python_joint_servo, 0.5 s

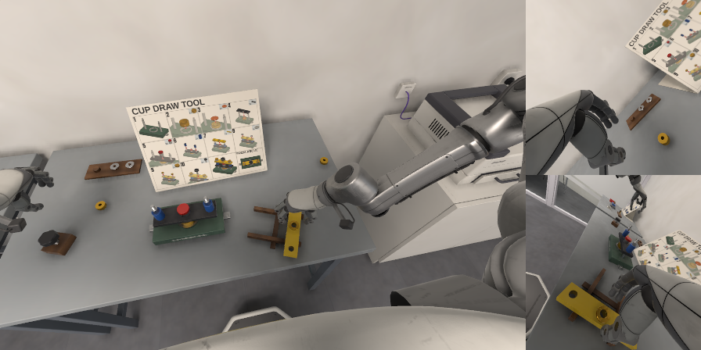R joints 70 67 -126 125 -17 -17 80, 405 -170 920, 0 0 -100, 38 93 0, 52, tips 13 17 134, 26 85 135, 7 85 135, -11 43 71. L joints 24 97 -67 116 -18 -30 103, 554 498 1042, 32 18 -93, -94 13 -30, 44, tips 14 -21 134, 25 -80 135, 7 -81 135, -11 -44 71. Torso joints 865. Base. Camera 128 -13 1555, 59 -12 -80, -20 -98 0
right.servo_j([1.219, 1.167, -2.194, 2.181, -0.301, -0.305, 1.396])
right.gripper.move(0.052)
right.move_thumb(0.013, 0.017, 0.134)
right.move_index(0.026, 0.085, 0.135)
right.move_middle(0.007, 0.085, 0.135)
right.move_ring(-0.011, 0.043, 0.071)
left.servo_j([0.422, 1.688, -1.169, 2.018, -0.316, -0.525, 1.794])
left.gripper.move(0.044)
left.move_thumb(0.014, -0.021, 0.134)
left.move_index(0.025, -0.080, 0.135)
left.move_middle(0.007, -0.081, 0.135)
left.move_ring(-0.011, -0.044, 0.071)
torso.move(0.865)
base.move(0.000, 0.000, 0.000)

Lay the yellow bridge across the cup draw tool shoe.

right.servo_j([1.172, 1.146, -2.167, 2.140, -0.316, -0.293, 1.389])
right.move_ring(-0.011, 0.044, 0.071)
left.servo_j([0.423, 1.688, -1.169, 2.018, -0.315, -0.525, 1.793])
